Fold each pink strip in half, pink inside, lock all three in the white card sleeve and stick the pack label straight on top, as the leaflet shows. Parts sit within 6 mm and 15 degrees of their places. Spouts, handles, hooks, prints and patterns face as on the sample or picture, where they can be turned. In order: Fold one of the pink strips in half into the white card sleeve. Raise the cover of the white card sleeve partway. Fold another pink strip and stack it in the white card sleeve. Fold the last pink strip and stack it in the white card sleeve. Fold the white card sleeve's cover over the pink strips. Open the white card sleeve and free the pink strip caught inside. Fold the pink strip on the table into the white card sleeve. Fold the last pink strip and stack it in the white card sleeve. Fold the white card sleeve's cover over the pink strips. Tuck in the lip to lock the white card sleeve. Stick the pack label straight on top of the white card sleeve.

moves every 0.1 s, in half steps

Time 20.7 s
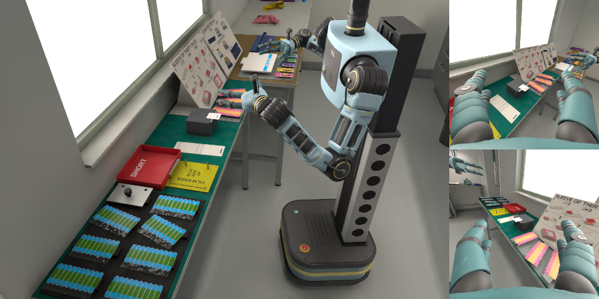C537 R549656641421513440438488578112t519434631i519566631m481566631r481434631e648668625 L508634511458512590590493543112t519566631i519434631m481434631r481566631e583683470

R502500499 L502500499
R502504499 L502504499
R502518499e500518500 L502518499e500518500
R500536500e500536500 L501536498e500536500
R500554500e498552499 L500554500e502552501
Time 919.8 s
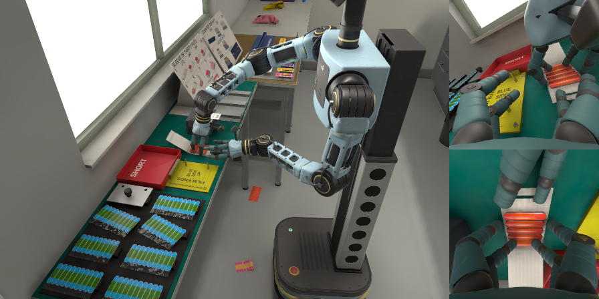C537 R466713543482598504480500402066t518460631i519543631m481520631r481480631e531642591 L478705522402516510516540590104t519588618i519469631m481485631r481564632e578686456

Rt500508500i500494500
Ri500494500
Rt500507500i500494500
Rt500508500
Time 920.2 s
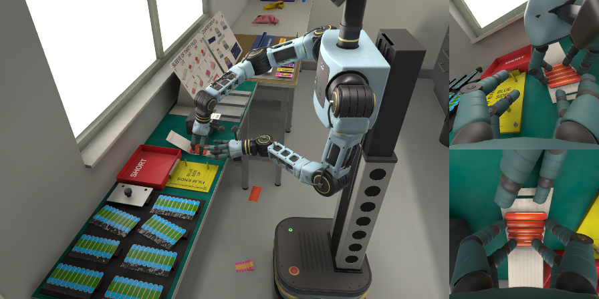C537 R466713543482598504480500402058t518466631i519540631m481520631r481480631e531642591 L478705522402516510516540590104t519588618i519469631m481485631r481564632e578686456

Rt501509499
Rt501509499
Rt501508499
Rt500506499
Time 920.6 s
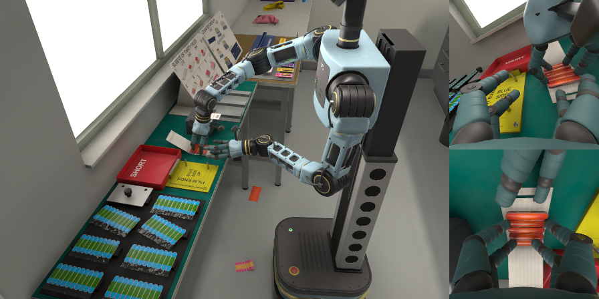C537 R466713543482598504480500402050t519473631i519539631m481520631r481480631e531642591 L478705522402516510516540590104t519588618i519469631m481485631r481564632e578686456

hold
hold
hold
Rt500494500i500505500
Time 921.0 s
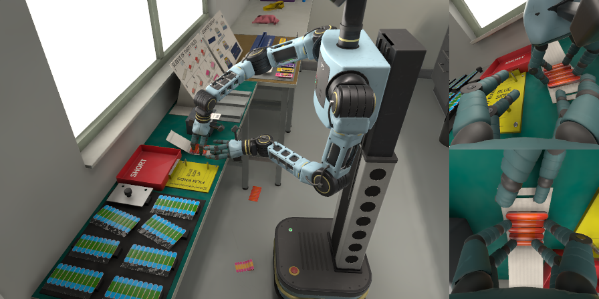C537 R466713543482598504480500402048t519474630i519538631m481520631r481480631e531642591 L478705522402516510516540590104t519588618i519469631m481485631r481564632e578686456

Rt500490501i500506500
hold
Rt500490501i500506500
Rt500490500
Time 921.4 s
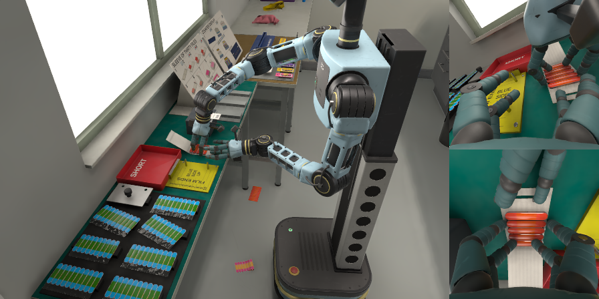C537 R466713543482598504480500402063t519464631i519544631m481520631r481480631e531642591 L478705522402516510516540590104t519588618i519469631m481485631r481565632e578686456

Rt500490500i500502500
hold
Rt500497500
Rt500501500
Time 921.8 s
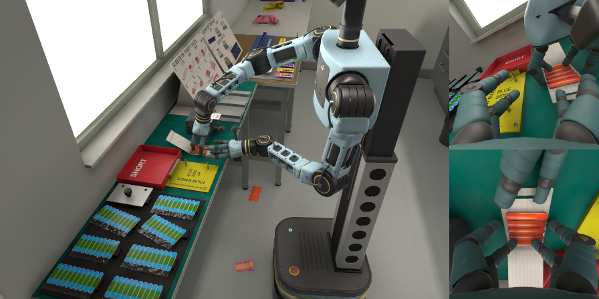C537 R466713543482598504480500402074t519455631i519546631m481520631r481480631e531642591 L478705522402516510516540590104t519588618i519469631m481485631r481564632e578686456

hold
hold
hold
Ri500497500
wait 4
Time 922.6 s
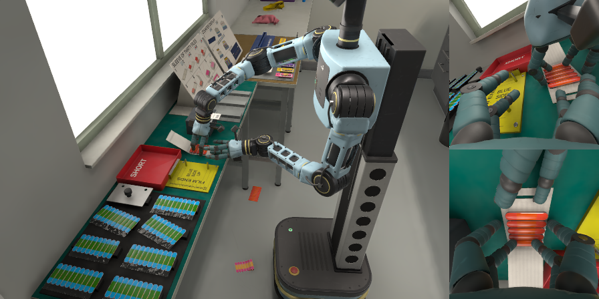C537 R466713543482598504480500402071t519457631i519543631m481520631r481480631e531642591 L478705522402516510516540590104t519588618i519469631m481485631r481564632e578686456

hold
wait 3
R501500502
hold
R503500505
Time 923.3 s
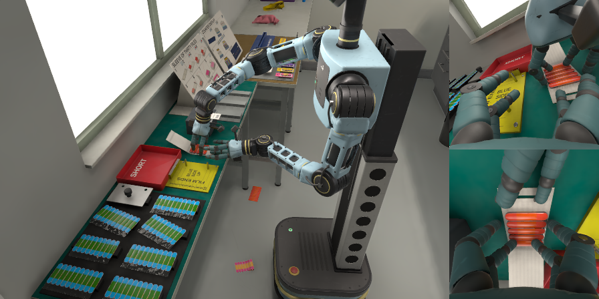C537 R466713543482598504480500402071t519457631i519543631m481520631r481480631e531642591 L478705522402516510516540590104t519588618i519469631m481485631r481564632e578686456

R503500505
hold
R501498502
hold
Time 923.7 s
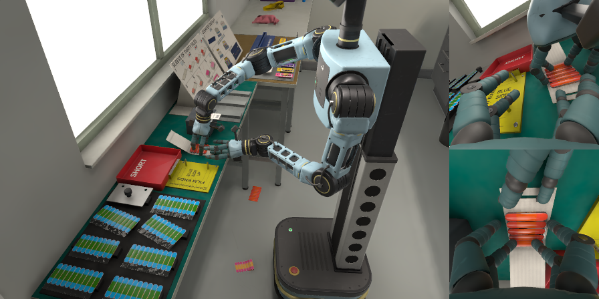C537 R466713544482598504480500402071t519457631i519543631m481520631r481480631e531643592 L478705522402516510516540590104t519588618i519469631m481485631r481564632e578686456

hold
hold
hold
Rt500502500
Rt500507500
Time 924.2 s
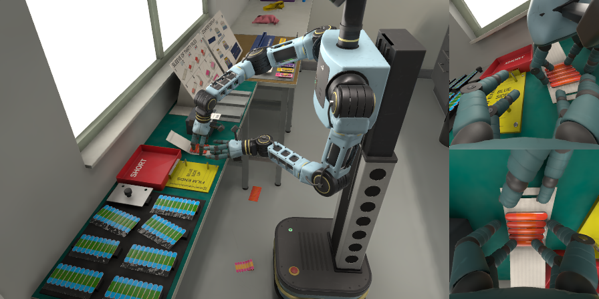C537 R466713544482598504480500402070t519457631i519543631m481520631r481480631e531642592 L478705522402516510516540590104t519588618i519469631m481485631r481564632e578686456

hold
Rt500507500
hold
hold
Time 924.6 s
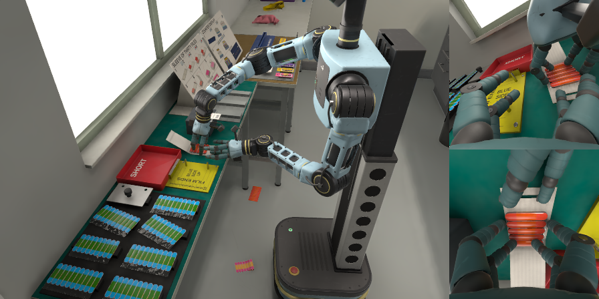C537 R466713544482598504480500402063t519464631i519543631m481520631r481480631e531642592 L478705522402516510516540590104t519588618i519469631m481485631r481564632e578686456

hold
hold
Rt499502500
Rt499503499
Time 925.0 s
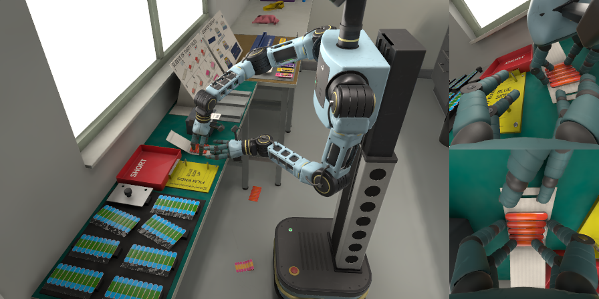C537 R466713544482598504480500402062t519465631i519543631m481520631r481480631e531642592 L478705522402516510516540590104t519588618i519469631m481485631r481564632e578686456

Rt499504499
Rt499503499
hold
Rt500500501
